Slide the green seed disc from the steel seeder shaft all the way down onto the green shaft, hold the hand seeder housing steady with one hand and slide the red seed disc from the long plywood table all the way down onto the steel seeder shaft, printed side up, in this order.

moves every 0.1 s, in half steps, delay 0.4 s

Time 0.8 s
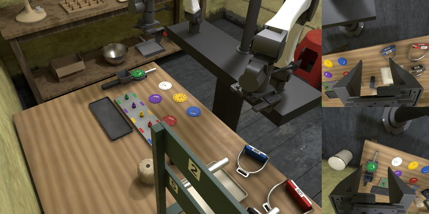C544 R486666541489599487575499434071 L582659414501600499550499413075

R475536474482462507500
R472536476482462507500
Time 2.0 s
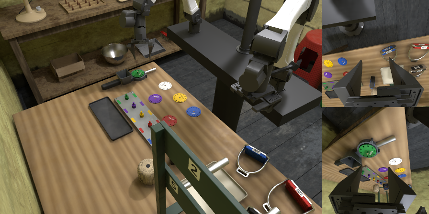C544 R471684528501586450600500501071 L582659414501600499550499413075

R495522497
hold
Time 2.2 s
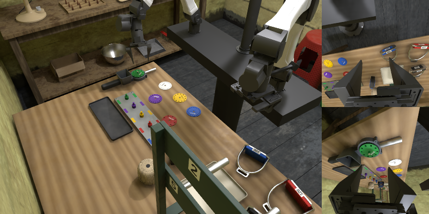C544 R469688526508583445599500513071 L582659414501600499550499413075

hold
R496500497
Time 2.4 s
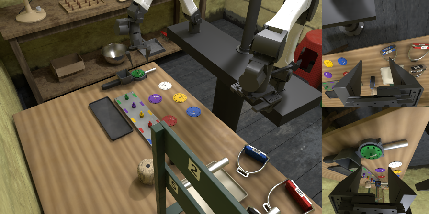C544 R468693524512581443598500520071 L582659414501600499550499413075

R491502496497496504500
R482506496495492505500
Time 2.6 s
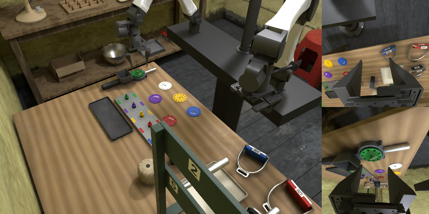C544 R468693524512581443598500520071 L582659414501600499550499413075

R480516496495488505500
R482524496495490505500
R488530498
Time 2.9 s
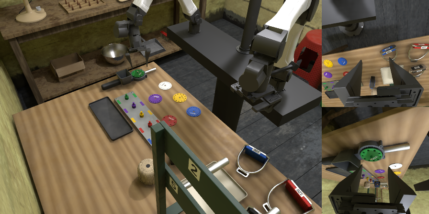C544 R468693524512581443598500521071 L582659414501600499550499413075

R495528497
R498520500498498500500
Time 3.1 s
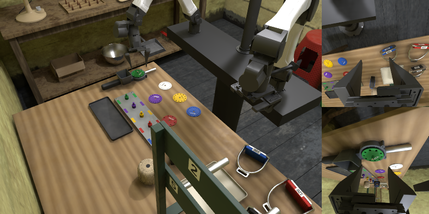C544 R466694524512581442597502523071 L582659414501600499550499413075

R502512502
hold
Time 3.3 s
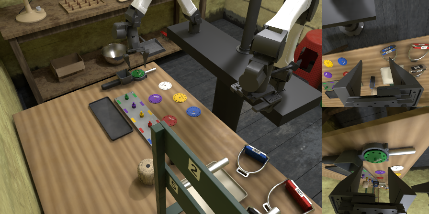C544 R465696524513580441596504526071 L582659414501600499550499413075

hold
R503516505
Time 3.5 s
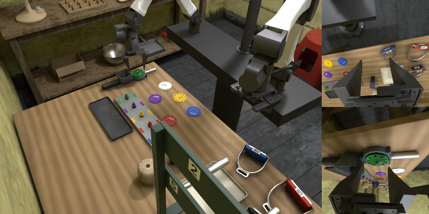C544 R464698523512580441596505527071 L582659414501600499550499413075

R507522506
R507526506
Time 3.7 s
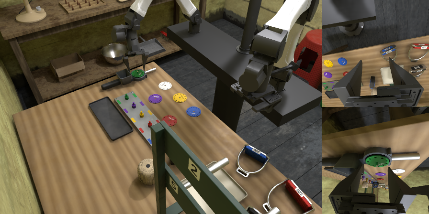C544 R464699523513579441596505527071 L582659414501600499550499413075

R505522503
R502514500
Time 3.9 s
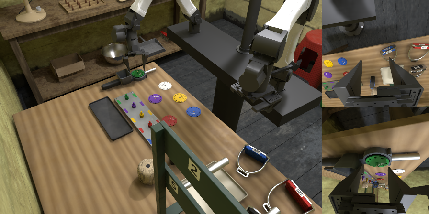C544 R464699524513579441596505527071 L582659414501600499550499413075

hold
hold
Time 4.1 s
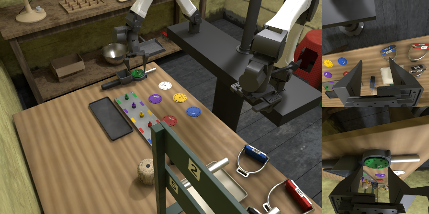C544 R465701524513580441596505527071 L582659414501600499550499413075

R502512500500500500486
hold
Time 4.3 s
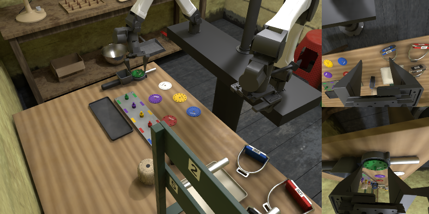C544 R465702524513580441596505527071 L582659414501600499550499413075

hold
hold
hold
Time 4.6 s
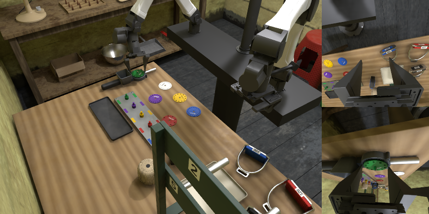C544 R465701524513580441596505527069 L582659414501600499550499413075

R502514502500498500490
hold
hold
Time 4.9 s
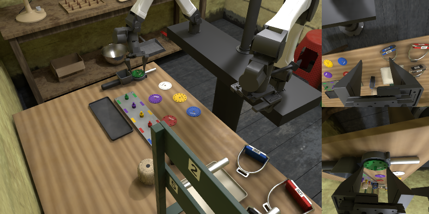C544 R465701524513579441596505527064 L582659414501600499550499413075

R502500502
R502486502502500500500
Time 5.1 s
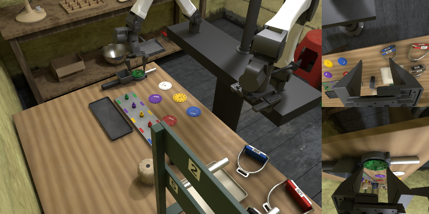C544 R465702524513579441596505527064 L582659414501600499550499413075

R502468500
R498448502500502500500
R494436491500510500500
R492438478500518502500
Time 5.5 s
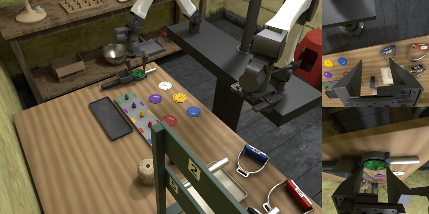C544 R465701524513579440596505527064 L582659414501600499550499413075

R488454471500530502500
R488472467500536500500
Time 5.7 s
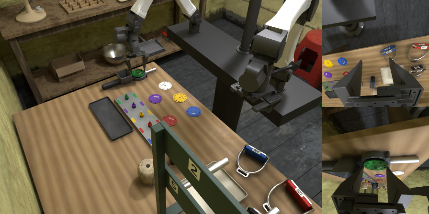C544 R465700524514580441596504527064 L582659414501600499550499413075

R487486463500540500500
R488492461500542500500
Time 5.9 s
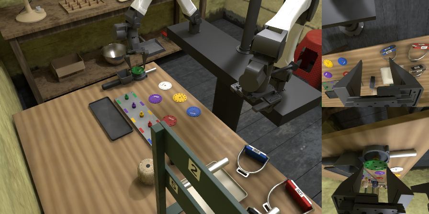C544 R465695524513580441597503526064 L582659414501600499550499413075

R488494459498542502500
R488496461498542500500
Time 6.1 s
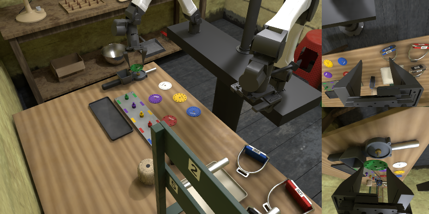C544 R464690521505580440599504514064 L582659414501600499550499413075

R488498461500544500500
R488502461500544498500
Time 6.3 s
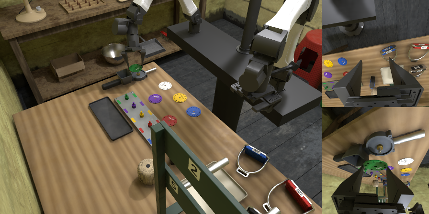C544 R463689518500580440600503504064 L582659414501600499550499413075

R490502461500542498500
R487502463500542500500
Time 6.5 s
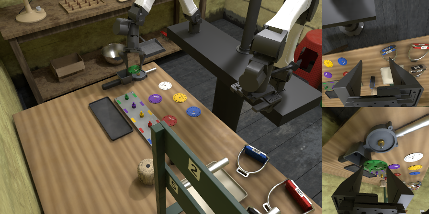C544 R462689513490580441599503487064 L582659414501600499550499413075

R487500463500542500500
R486498460498544500500
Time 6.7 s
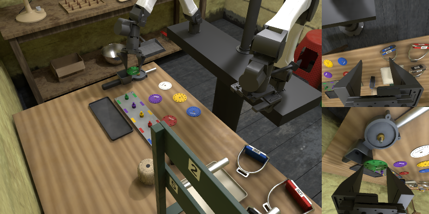C544 R461688510481580443596503472064 L582659414501600499550499413075

R486498460498542500500
R488500461498542500500
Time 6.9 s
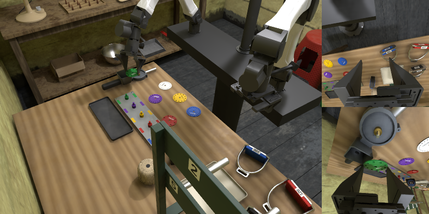C544 R460689508476580445593502463064 L582659414501600499550499413075

R491502462500542500500
R491502463500542500500
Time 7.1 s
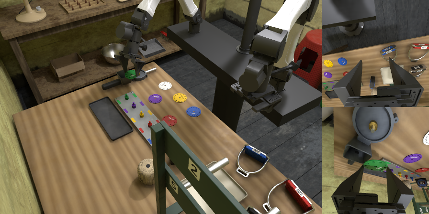C544 R459689504467581451585502447064 L582659414501600499550499413075

R491502463500542500500
R489502465498544498500
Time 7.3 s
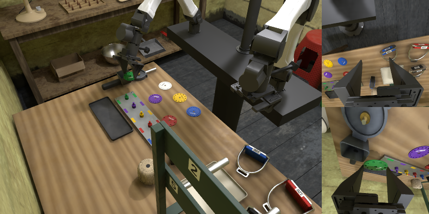C544 R457688500461580455577501436064 L582659414501600499550499413075

R491502465498542498500
R490502467500540500500
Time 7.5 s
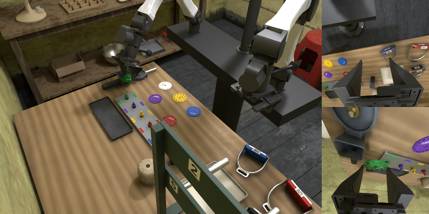C544 R456689497455580461567501426064 L582659414501600499550499413075

R492502468500536500500
R494504470500532500500
